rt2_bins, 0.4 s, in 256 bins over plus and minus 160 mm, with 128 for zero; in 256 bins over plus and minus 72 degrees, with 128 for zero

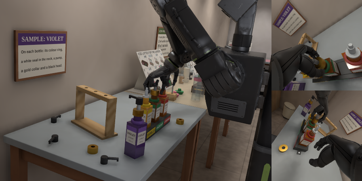R 364 -197 971, 0 0 -100, 41 91 0, 37, tips 13 15 104, 20 64 105, 5 64 105, -9 34 56, -18 33 50. L 362 3 971, -1 0 -100, -94 -34 1, 41, tips 13 -12 104, 20 -66 105, 5 -66 105, -8 -34 54, -18 -33 47. Base. Camera -52 1079 1249, 41 -88 -24, -89 -44 9

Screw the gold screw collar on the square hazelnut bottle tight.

0 128 128 128 128 128 128 139 128 128 128 128 128 128 128 128 128 128 128 128 128 128 128 128 129 128 128 128 196 149 128 124 128 128 132 128 128 132 128 128 128 129 128 128 131 128 128 128
